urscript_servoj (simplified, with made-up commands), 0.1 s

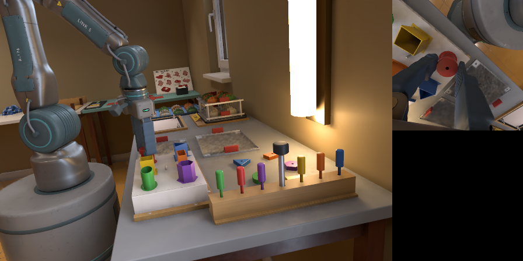R joints 27 -7 144 6 47 -45, 272 -100 96, -2 10 -99, -23 97 10, 42. Torso joints 105. Base. Camera 197 -886 336, 28 92 -26, 94 -32 -11
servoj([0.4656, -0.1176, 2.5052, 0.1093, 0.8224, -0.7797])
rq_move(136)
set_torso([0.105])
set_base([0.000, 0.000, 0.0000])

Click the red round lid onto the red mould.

servoj([0.4786, -0.1140, 2.5029, 0.1307, 0.8329, -0.8077])
rq_move(108)
